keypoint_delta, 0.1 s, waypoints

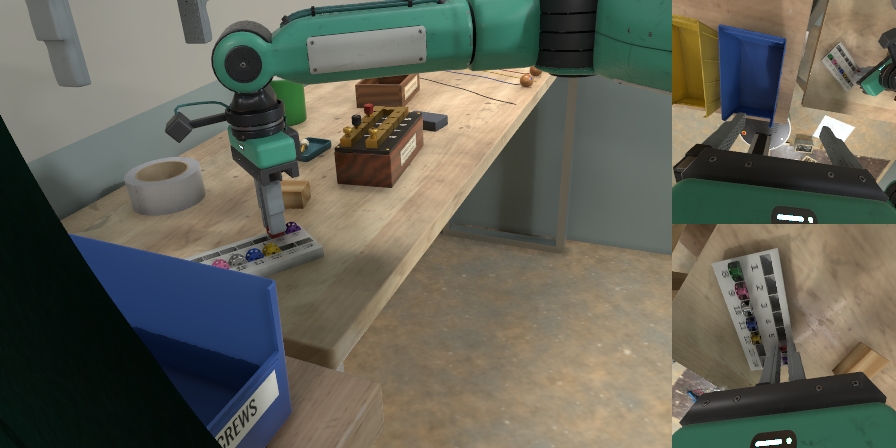R -115 353 702, 1 100 -1, -45 1 89, 11. L -143 74 434, 0 100 0, 48 0 88, 110. Camera 389, -4 46 89, 100 10 0

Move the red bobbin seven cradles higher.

R504491494496501506500500498 L500500500500499500501500500
